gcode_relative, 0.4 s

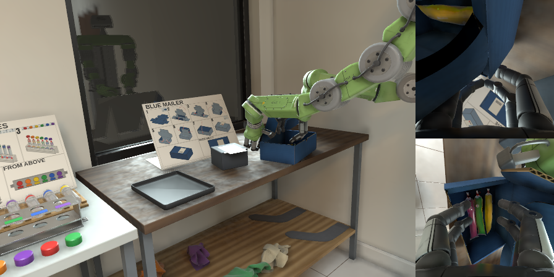R 595 58 110, 46 8 -88, 87 16 47, 48, tips 18 -32 147, 18 32 147, -18 32 146, -18 -33 147. L 731 114 54, 44 -45 -78, -9 84 -53, 0, tips 18 11 143, 18 -2 143, -18 -6 143, -18 6 143. Base. Camera -193 1088 426, 77 -59 -24, -62 -78 -7

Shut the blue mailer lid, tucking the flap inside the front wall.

T1 G91 G1 X-45.0 Y-18.3 Z14.4 A0.4 B0.3 C0.3 S31.7
T1 M100 (thumb) 0.0 6.6 0.0
T1 M100 (index) 0.0 -7.8 0.0
T1 M100 (middle) 0.0 -4.8 0.1
T1 M100 (ring) 0.0 6.4 -0.2
T2 G91 G1 X5.9 Y21.6 Z38.6
T2 M100 (thumb) 0.0 -1.4 0.1
T2 M100 (index) 0.0 1.7 -0.7
T2 M100 (middle) 0.0 2.2 -0.4
T2 M100 (ring) 0.0 -1.6 -0.3
